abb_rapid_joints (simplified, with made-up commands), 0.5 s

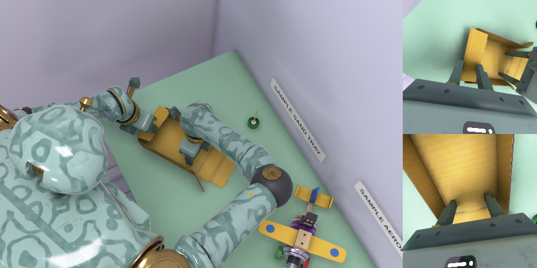R joints 84 12 -109 90 103 -82 6, 414 -19 14, 0 -1 -100, 99 17 0, 64. L joints 19 25 -37 131 71 -130 111, 368 121 62, 34 -17 -93, 18 -96 24, 31. Torso joints 414. Base. Camera -59 -370 1383, 35 25 -90, 64 -77 3
T_ROB_R: MoveAbsJ [84.0,11.7,-109.2,89.9,103.1,-82.1,5.6], v10, fine, tool0;
T_ROB_R: g_MoveTo 64.1;
T_ROB_L: MoveAbsJ [19.0,24.8,-37.4,130.9,70.8,-129.6,110.6], v10, fine, tool0;
T_ROB_L: g_MoveTo 31.1;
Set_torso [414.2];
Set_base [0.0,0.0,0.0];

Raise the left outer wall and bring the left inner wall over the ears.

T_ROB_R: MoveAbsJ [83.2,11.5,-109.4,89.2,102.2,-81.4,5.0], v20, fine, tool0;
T_ROB_R: g_MoveTo 64.2;
T_ROB_L: MoveAbsJ [18.9,21.9,-54.2,127.5,44.3,-132.9,114.3], v150, fine, tool0;
T_ROB_L: g_MoveTo 26.4;
Set_torso [412.4];
Set_base [0.0,0.1,0.0];
